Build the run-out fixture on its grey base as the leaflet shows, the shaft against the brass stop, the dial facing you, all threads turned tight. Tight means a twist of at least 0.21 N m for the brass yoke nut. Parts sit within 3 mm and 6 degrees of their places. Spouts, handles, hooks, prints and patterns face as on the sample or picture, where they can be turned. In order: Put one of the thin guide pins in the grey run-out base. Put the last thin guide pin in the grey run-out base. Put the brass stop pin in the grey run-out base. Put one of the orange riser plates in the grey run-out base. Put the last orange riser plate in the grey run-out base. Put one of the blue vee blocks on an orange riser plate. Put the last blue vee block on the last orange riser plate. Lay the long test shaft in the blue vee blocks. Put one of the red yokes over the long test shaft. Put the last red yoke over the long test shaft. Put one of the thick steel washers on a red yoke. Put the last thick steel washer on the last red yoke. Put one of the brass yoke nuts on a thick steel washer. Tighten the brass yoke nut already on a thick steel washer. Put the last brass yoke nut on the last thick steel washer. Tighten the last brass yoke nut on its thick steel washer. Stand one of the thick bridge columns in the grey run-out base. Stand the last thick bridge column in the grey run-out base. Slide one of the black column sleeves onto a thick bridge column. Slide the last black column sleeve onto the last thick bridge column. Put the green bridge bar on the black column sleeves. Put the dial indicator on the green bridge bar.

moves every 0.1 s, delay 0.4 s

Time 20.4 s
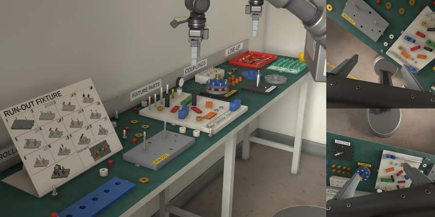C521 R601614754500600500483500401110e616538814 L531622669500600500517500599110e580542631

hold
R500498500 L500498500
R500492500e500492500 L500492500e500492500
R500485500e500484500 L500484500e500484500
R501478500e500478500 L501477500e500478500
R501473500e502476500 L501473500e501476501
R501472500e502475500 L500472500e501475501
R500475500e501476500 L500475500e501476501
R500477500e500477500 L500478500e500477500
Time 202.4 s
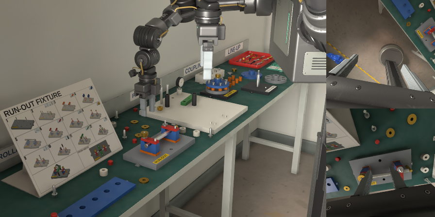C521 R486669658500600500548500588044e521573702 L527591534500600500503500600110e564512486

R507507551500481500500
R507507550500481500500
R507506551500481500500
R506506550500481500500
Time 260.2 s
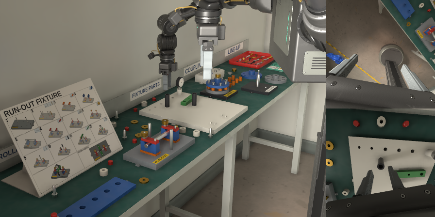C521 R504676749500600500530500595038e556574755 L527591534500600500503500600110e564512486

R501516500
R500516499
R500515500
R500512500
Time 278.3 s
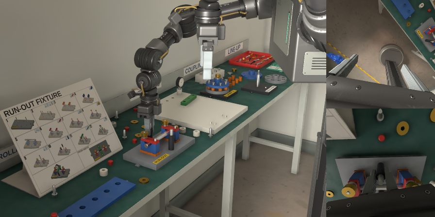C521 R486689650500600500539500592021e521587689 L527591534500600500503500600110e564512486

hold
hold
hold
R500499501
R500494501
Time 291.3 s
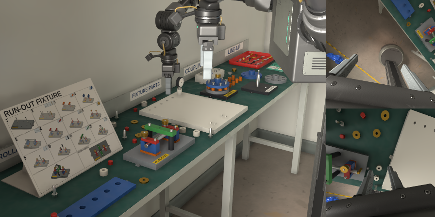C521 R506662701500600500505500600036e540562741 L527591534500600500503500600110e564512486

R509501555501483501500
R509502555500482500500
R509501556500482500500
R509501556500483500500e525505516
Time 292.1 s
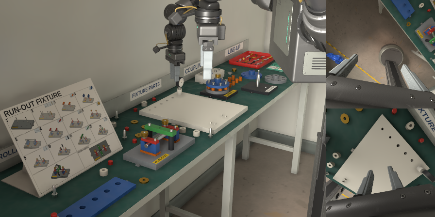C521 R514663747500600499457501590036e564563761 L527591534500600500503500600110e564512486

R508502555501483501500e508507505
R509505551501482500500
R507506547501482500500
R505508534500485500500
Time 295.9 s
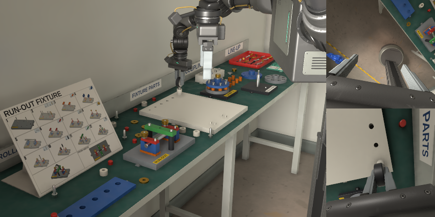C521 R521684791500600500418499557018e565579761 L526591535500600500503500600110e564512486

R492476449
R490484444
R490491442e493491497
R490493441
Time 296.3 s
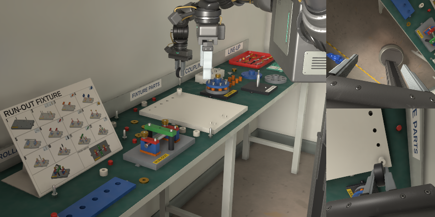C521 R520669785500600500418499557018e571568765 L527591535500600500503500600110e564512486

R491494442
R491493442
R490494440
R491494441
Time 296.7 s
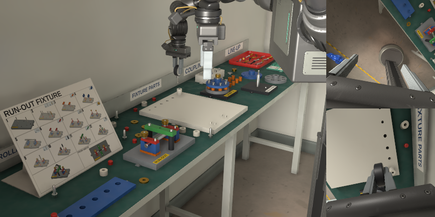C521 R516663763500600501418499557018e570564764 L527591535500600500503500600110e564512486

R491494442
R491494442e470497477
R491494441e468494475
R491494441
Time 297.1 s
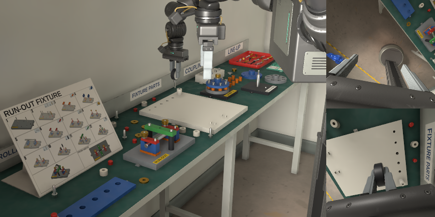C521 R512661739500600501418499557018e561564759 L527591535500600500503500600110e564512486

R490494441
R490494441
R491494442
R491494442499500500500
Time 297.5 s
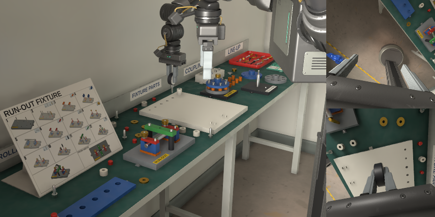C521 R509659715500600501418500557018e548562749 L527591534500600500503500600110e564512486

R491493442e472497456
R491493441e473496453
R491494441e475491450
R491495442e478489448
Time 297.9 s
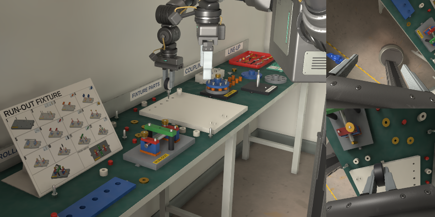C521 R505656692500600501418500557018e535562734 L527591534500600500503500600110e564512486

R491498442e481494447
R491503443e484501448
R492514452e488514453
R494522463e491519462 Le499496500
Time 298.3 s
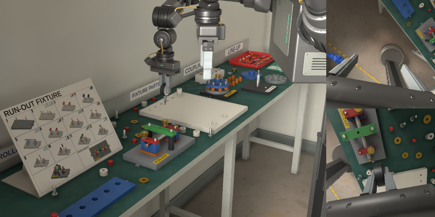C521 R501654668500600500418500557018e525559714 L527591534500600500503500600110e565513486

R497524480
R499519494
R500511502
R500503502
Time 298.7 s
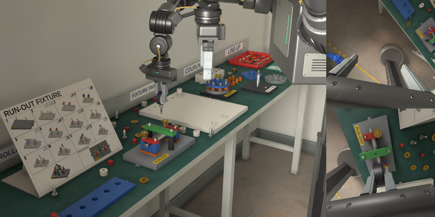C521 R497657646500600500418500557018e519563695 L527591534500600500503500600110e565513486

hold
hold
hold
R500500500
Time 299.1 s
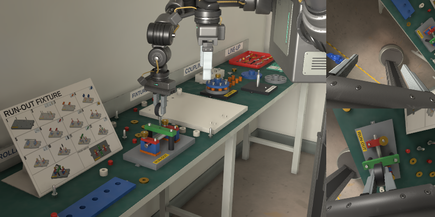C521 R496664643500600500418500557018e519567693 L527591534500600500503500600110e564512486

R501502501
R501504501
R501505500
R500505500
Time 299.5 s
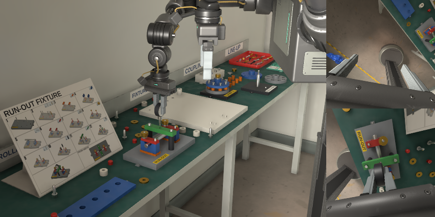C521 R496664643500600500418500557018e519567693 L527591534500600500503500600110e564512486

R500505500
R501506500
R501506500
R501506500
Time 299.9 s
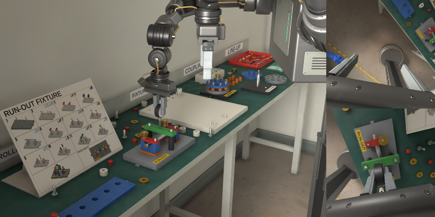C521 R497666643500600500418500557018e519568693 L527591534500600500503500600110e564512486

R500505500
R500505500
R500505500
R500506500
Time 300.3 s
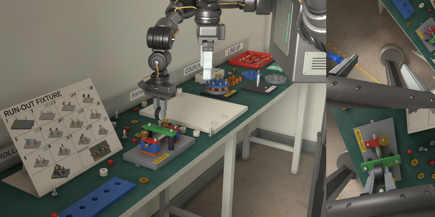C521 R497668643500600500418500557018e519570692 L527591534500600500503500600110e564512486

R500506500
R500505500
R500505500
R500505501
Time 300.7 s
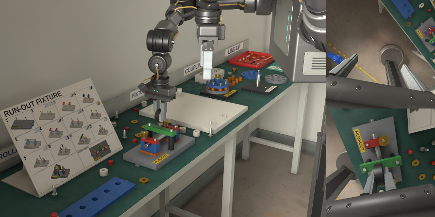C521 R497671643500600500418500557018e519572692 L527591534500600500503500600110e564512486

hold
hold
hold
hold
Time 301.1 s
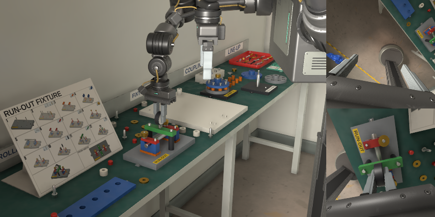C521 R497673643500600500418500557018e519574691 L527591534500600500503500600110e564512486

R500500500500500500516
hold
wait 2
R501499500
R501495500
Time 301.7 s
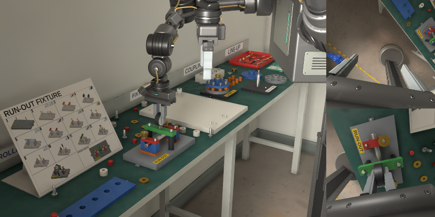C521 R497674643500600500418500557024e519574691 L527591534500600500503500600110e564512486

R500489500
R500480500
R500470500
R501460500
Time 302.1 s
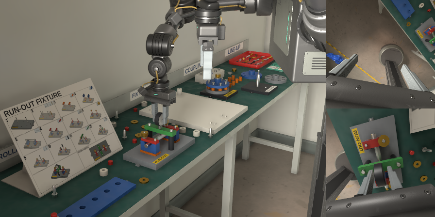C521 R497673643500600500418500557034e519573692 L527591534500600500503500600110e564512486

R504454502
R514455506
R522464511e506465516
R527477513e507468515
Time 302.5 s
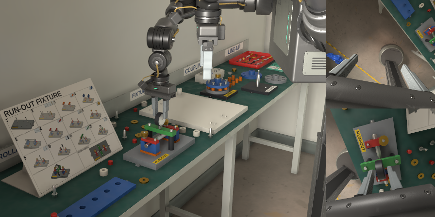C521 R497664643500600500418500557034e519566694 L527591534500600500503500600110e564512486

R526490512e505483512
R520497509
R511500505
R505501502
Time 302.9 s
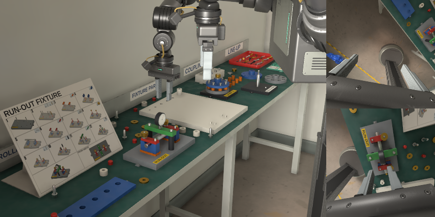C521 R503648646499600500418500557034e521552700 L527591534500600500503500600110e565512486

hold
hold
hold
hold
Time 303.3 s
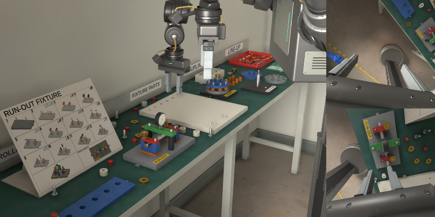C521 R510646649500600500418500557034e522551703 L527591534500600500503500600110e564512486

hold
hold
hold
hold
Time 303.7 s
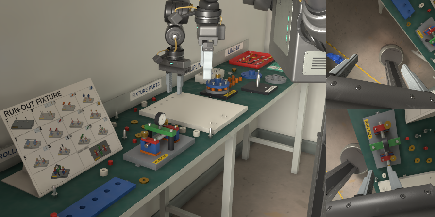C521 R510646649500600500418500557034e522551703 L527591534500600500503500600110e564512486

hold
hold
hold
hold
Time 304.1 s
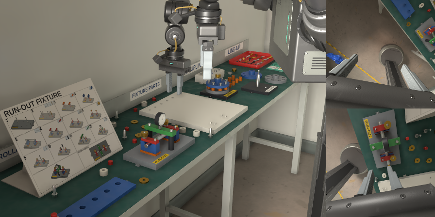C521 R510646649500600500418500557034e522551703 L527591534500600500503500600110e564512486

hold
hold
hold
hold
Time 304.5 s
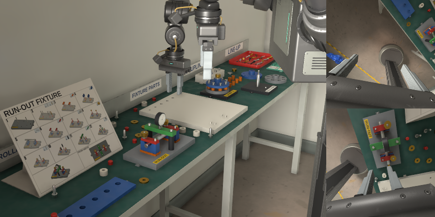C521 R510646649500600500418500557034e522551703 L527591534500600500503500600110e564512486

done
